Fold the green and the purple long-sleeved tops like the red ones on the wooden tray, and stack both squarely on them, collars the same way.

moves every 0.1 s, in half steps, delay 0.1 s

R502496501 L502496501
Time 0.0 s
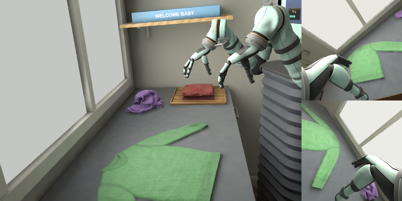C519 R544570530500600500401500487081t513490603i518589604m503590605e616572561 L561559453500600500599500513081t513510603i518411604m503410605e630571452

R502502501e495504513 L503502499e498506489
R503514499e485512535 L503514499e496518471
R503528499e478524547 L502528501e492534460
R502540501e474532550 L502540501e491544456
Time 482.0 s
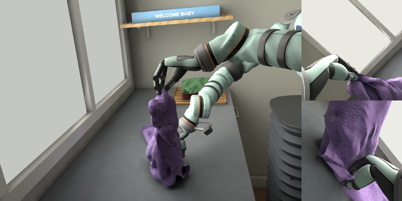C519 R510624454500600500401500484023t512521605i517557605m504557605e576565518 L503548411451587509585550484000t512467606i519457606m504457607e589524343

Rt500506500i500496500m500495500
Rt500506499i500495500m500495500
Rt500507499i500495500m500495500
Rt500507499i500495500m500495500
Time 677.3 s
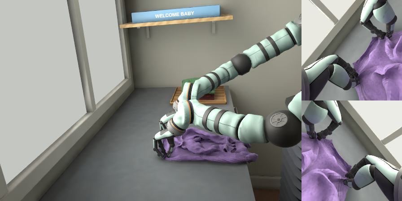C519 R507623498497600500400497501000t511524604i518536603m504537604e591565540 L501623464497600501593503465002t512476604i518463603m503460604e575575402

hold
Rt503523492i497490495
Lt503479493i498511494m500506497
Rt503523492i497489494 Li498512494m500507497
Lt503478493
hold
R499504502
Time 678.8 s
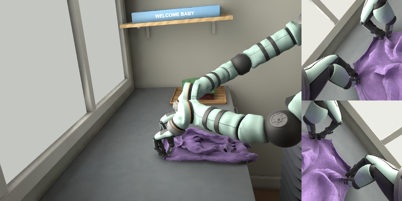C519 R507623498497600500400497501000t511525604i517537604m503536604e591565540 L501623464497600501593503465000t512476604i517463604m506462605e575575402

R502498501501500503500e499496504 L503498499
R504490501 L503492499501500503500
R506482502500500504500 L503484497502500505500
R508476501m501495498 L508474497
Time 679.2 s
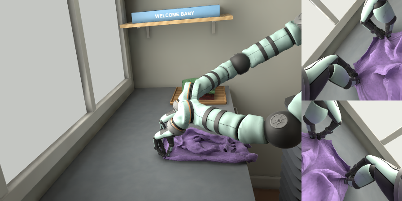C519 R507622498496600500400496501000t511526604i517538604m503536604e591564541 L501623464496600502593504464000t512476604i517463604m506462605e575575401

R509472499499500504500 L510470497500500504500
R508472501500500506500 L507472498500500504500
R508476501m499494496 L504478500501500503500
R506482500 L504482500501500503500
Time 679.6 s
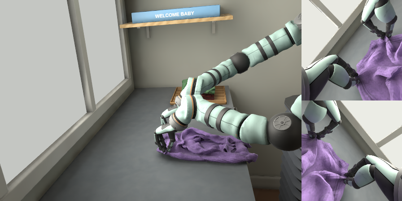C519 R508617498492600500400492501000t512526605i517537604m506537605e592564545 L502617463493600502593508465000t513476604i517463604m506462605e576575398

hold
Rt503523492
R502496501499500502500
L502496501
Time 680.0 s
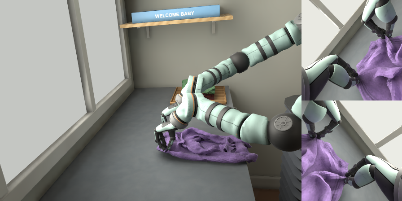C519 R508616498492600500400492501000t512527604i517538604m504532602e592564546 L502616463492600503593508465000t513476604i517463604m506462605e576575397

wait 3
R503498499
hold
R504498500
hold
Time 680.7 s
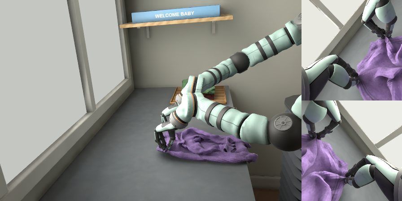C519 R508616498491600500400491501000t512527605i517539604m504532602e592564546 L502616463492600503593508465000t513476604i517463604m506462605e576575397

hold
hold
R504492500 L504494500
R507486498501500503500 L507488498501502503500
R511480498500498504500 L512480496502502505500
